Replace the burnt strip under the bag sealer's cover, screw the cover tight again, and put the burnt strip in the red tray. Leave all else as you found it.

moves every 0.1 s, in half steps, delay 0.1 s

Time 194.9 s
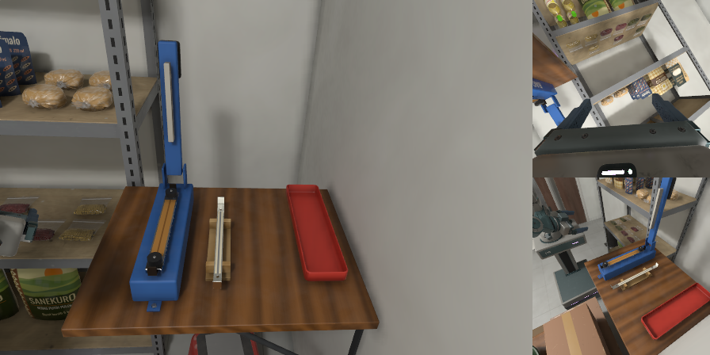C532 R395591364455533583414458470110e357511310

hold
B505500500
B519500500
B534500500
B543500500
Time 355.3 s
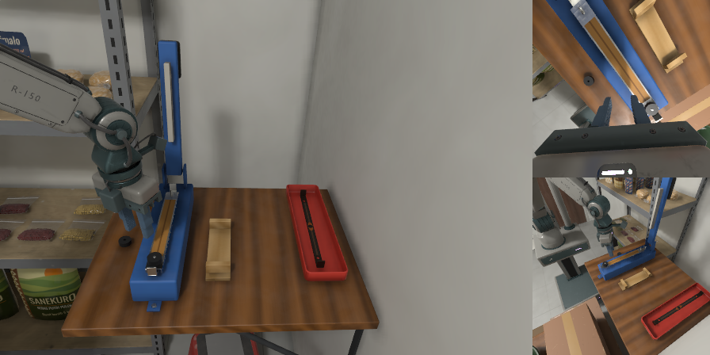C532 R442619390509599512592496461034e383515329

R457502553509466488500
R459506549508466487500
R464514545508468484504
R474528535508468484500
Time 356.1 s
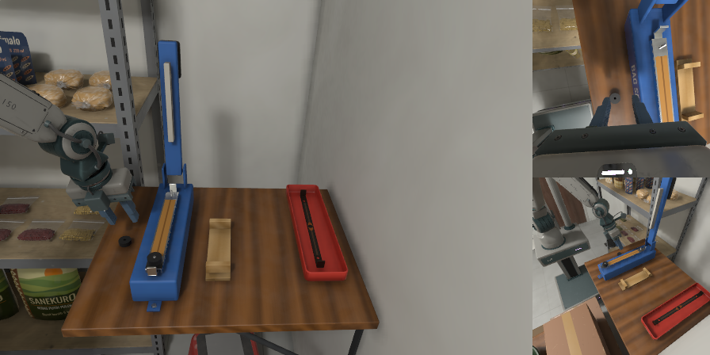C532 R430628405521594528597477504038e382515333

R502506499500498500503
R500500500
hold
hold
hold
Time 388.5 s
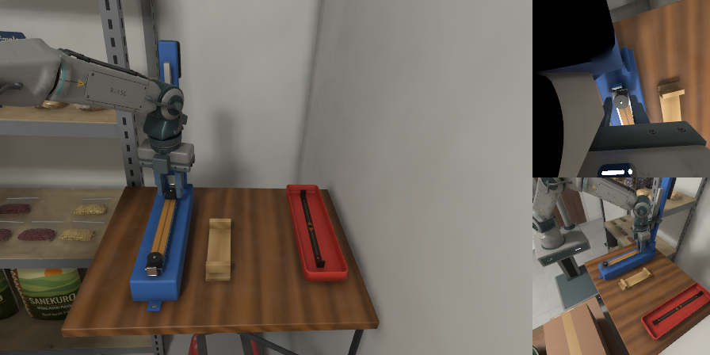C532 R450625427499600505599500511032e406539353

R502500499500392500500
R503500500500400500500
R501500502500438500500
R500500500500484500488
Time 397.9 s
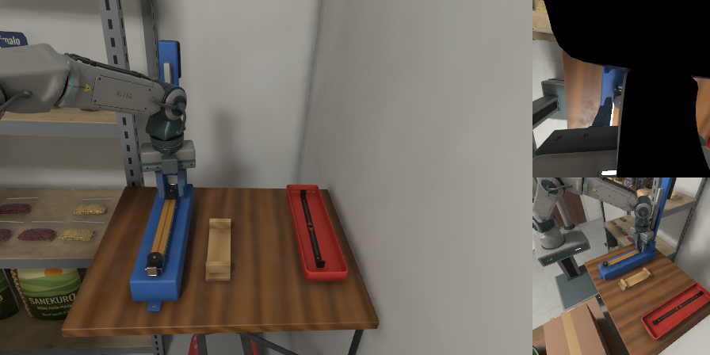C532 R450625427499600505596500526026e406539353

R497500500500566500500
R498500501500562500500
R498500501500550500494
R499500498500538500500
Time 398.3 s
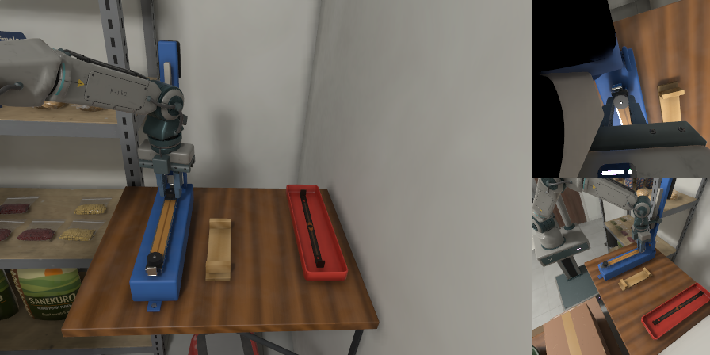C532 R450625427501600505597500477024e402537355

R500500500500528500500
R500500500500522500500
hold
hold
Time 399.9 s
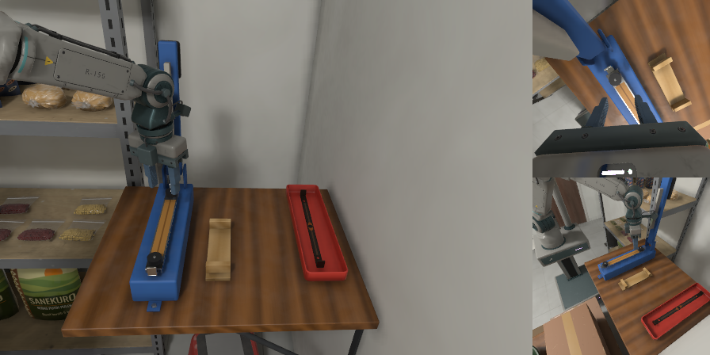C532 R447610412506599509592497462069e393524344

R470438430509500486520
R471436435511500484500
R472436436511500484515
R474440439508500487500
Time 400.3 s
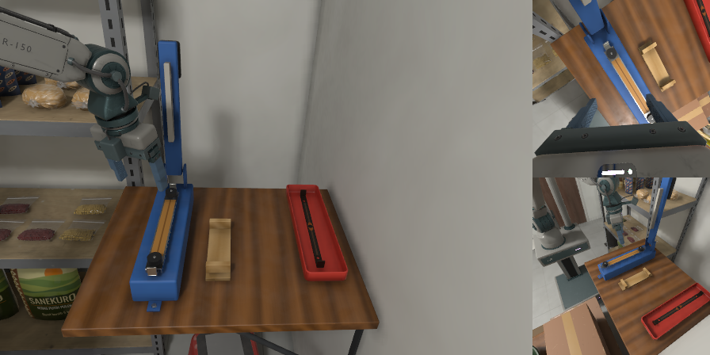C532 R441598399517597516592490461104e375511329

R479450448507500490506
R485464464505500494500
R489476476504500495500
R496488488
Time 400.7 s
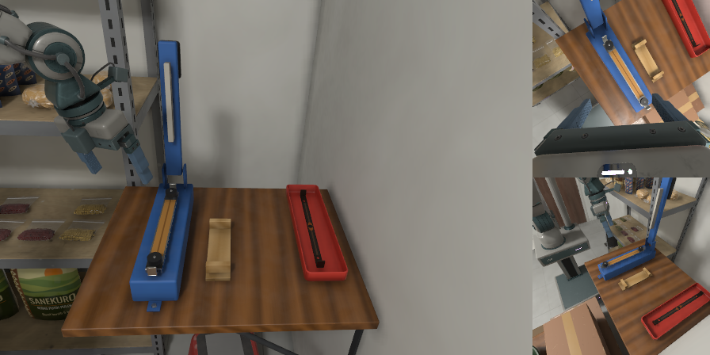C532 R437589391523595520591486461110e361507322

hold
hold
hold
hold
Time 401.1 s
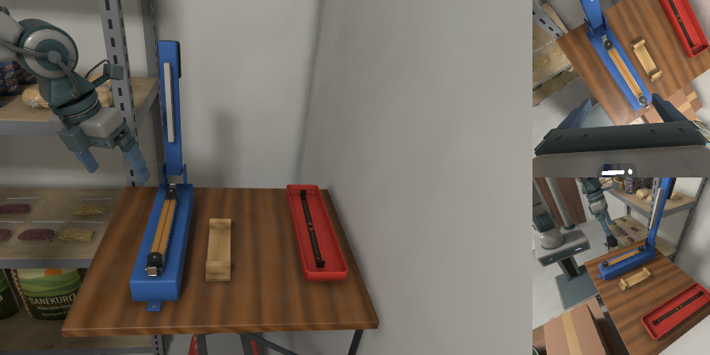C532 R437589390523595520591486461110e361507322

hold
hold
hold
hold
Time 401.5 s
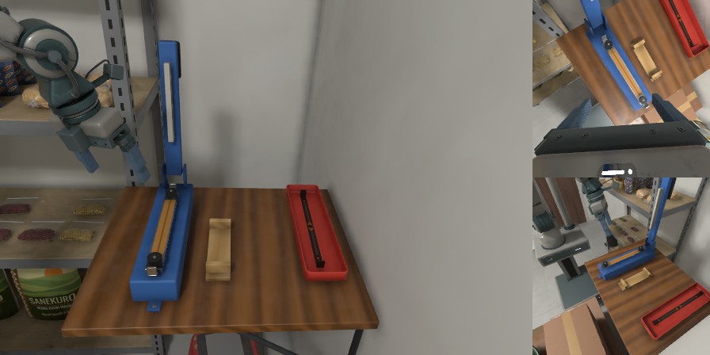C532 R437589390523595520591486461110e361507322

hold
hold
hold
hold
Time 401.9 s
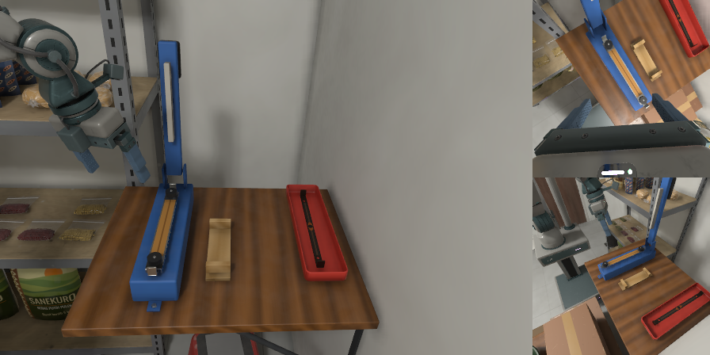C532 R437589390523595520591486461110e361507322

done
